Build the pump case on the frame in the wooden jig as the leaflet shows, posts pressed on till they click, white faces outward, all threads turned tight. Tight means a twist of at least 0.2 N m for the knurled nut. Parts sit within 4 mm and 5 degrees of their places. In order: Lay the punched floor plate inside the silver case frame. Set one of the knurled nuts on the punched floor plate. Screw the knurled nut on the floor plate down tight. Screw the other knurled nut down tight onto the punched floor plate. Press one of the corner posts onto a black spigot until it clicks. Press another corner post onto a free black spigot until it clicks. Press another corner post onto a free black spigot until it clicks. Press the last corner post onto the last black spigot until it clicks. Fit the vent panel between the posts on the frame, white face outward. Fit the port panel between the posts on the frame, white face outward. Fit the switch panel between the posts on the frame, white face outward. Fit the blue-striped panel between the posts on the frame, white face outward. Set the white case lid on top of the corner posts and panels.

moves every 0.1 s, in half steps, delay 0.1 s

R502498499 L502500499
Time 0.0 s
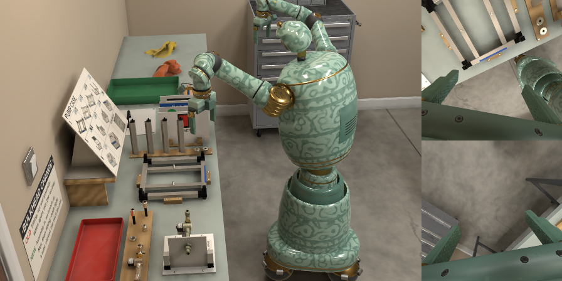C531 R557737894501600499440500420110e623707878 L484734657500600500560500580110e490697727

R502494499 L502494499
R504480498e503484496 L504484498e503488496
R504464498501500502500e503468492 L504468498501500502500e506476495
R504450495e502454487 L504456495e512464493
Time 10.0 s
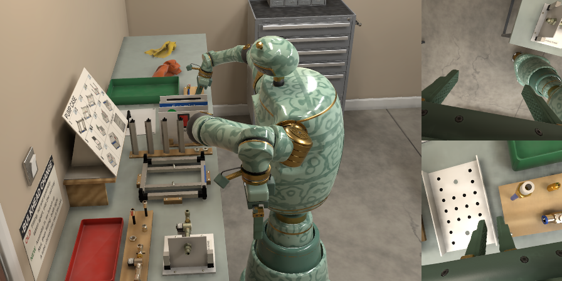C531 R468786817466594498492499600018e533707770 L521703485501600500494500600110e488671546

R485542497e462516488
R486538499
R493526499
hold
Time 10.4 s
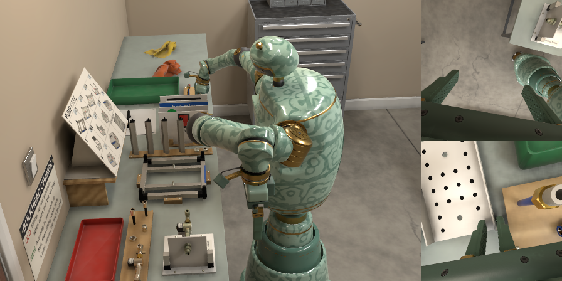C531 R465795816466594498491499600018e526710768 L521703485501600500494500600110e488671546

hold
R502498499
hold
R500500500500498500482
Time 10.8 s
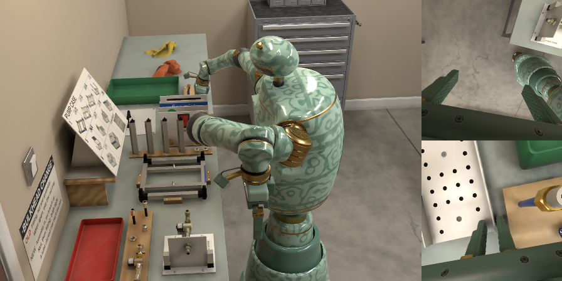C531 R465794816466594498492499600018e526710768 L521703485501600500494500600110e488671546

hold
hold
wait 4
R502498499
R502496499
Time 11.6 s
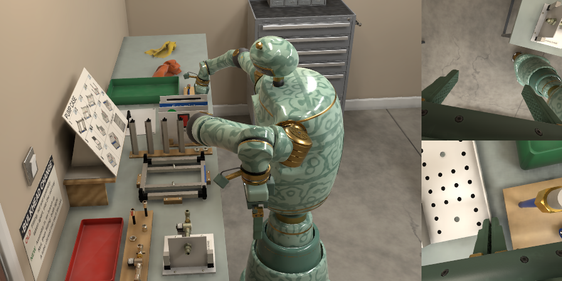C531 R465795816466594497491499600002e526710768 L521703485501600500494500600110e488671546

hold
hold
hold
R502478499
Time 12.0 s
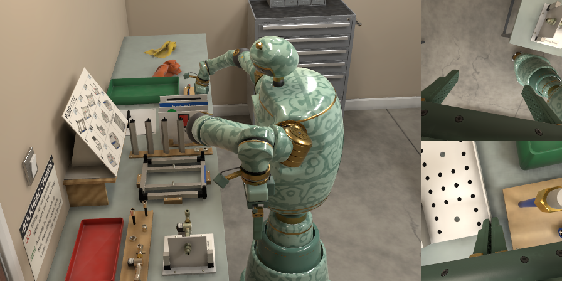C531 R465794816466594498491499600002e526710768 L521703485501600500494500600110e488671546

R502452499
R502422499
R502400499
R502388499
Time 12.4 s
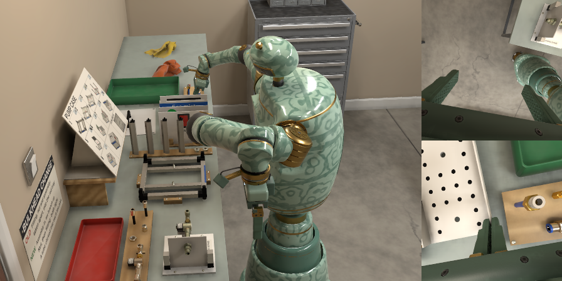C531 R465780816467594498490499600002e534707770 L521703485501600500494500600110e488671546

R502386499
R501386497
R500388491
R496390475501494502500
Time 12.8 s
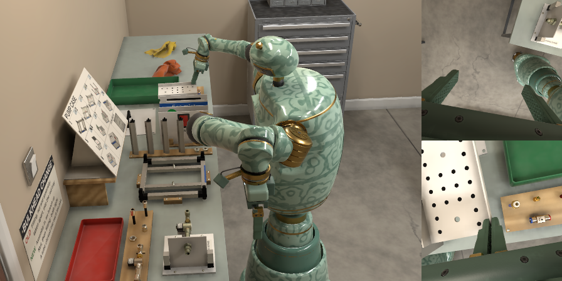C531 R465756816467594498490499600002e540705771 L521703485501600500494500600110e488671546

R490398455501488502500
R486416431498480501500
R481440408496474502500
R478464394498470501500
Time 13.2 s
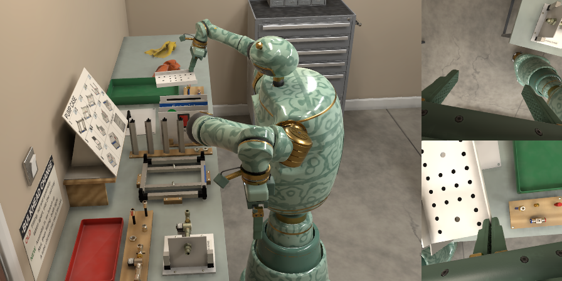C531 R463739803467594494478498597002e543705771 L521703485501600500494500600110e488671546

R477484388497468499500
R477494383497468499500
R477498383496466502500
R477498383496466502500
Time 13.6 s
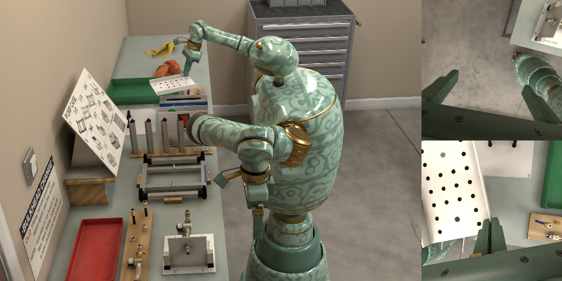C531 R457737780469594487456498590002e543705771 L521703485501600500494500600110e488671546

R479498382496466500500
R479498382497466499500
R479500382497466499500
R479500382497466499500
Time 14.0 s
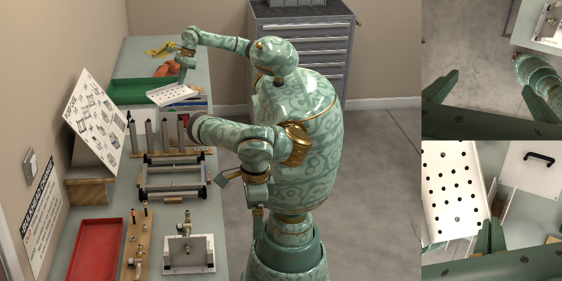C531 R453737756473594480436498577002e538703771 L521703485501600500494500600110e488671546

R480500384497466499500
R480498384497466499500
R479498382496468500500e445478486 Le500502500
R480498384496468500500
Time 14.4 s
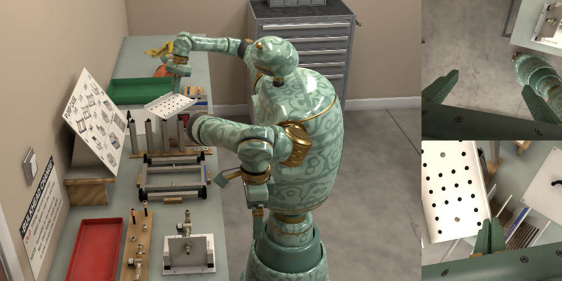C531 R448737732479594474420499560002e527700769 L521703485501600500494500600110e488671546

R481498386497466499500
R482502385497466499500
R480500384497466499500
R481500386497466499500
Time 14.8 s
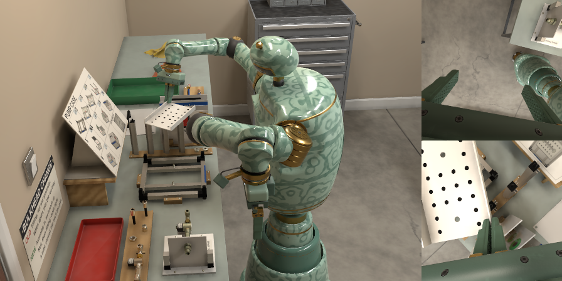C531 R443737709486594470408499540002e513695763 L521703485501600500494500600110e488671546

R481502386497468499500
R482512388497468499500e425488447
R482528392497468499500e426492442
R483548403497472499500
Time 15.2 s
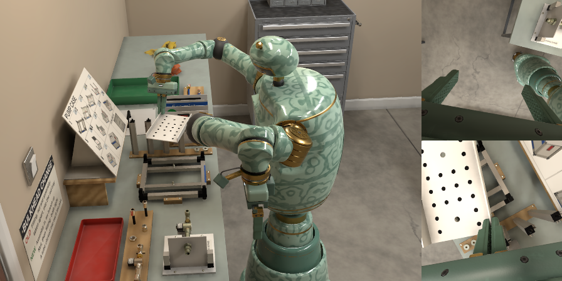C531 R439740686494594468402499518002e497693752 L521703485501600500494500600110e488671546

R486566413497476499500
R490584424497478499500
R491592435497480499500
R494590449496484497500
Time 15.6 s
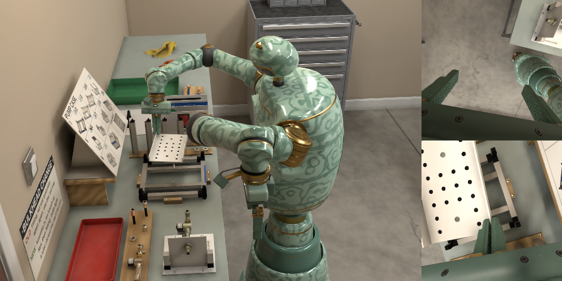C531 R435756670499594467400499502002e486699741 L521703485501600500494500600110e488671546

R495584460498488496500
R499572476499492498500
R500560487
R502534495
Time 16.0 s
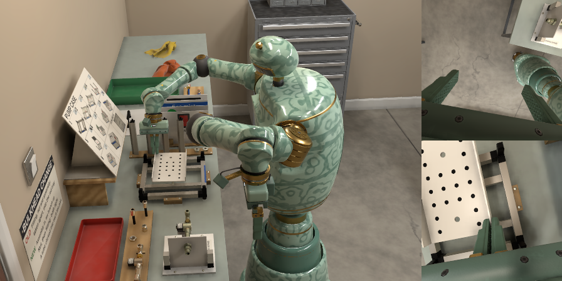C531 R434772664501594467400500496002e481706736 L521703485501600500494500600110e488671546

hold
R503498501
R503498501
R503498501497500499500
hold
